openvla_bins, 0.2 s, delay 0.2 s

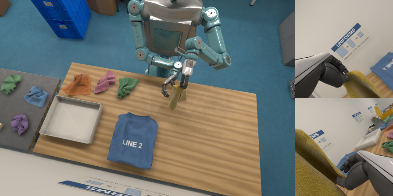R 160 -24 1075, 22 95 -24, -98 21 -7, 21, tips 16 32 122, 21 66 124, 4 70 124. L 191 -72 870, -10 79 61, 17 -59 79, 0, tips 17 -43 123, 21 -58 126, 3 -58 125. Base. Camera 1982, -1 -37 -93

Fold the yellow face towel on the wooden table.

128 128 128 128 128 128 64 128 130 128 128 127 128 128 128 128 128 128 128 128 128 128 0 128 128 128 128 128 128 128 128 128 128 128 128
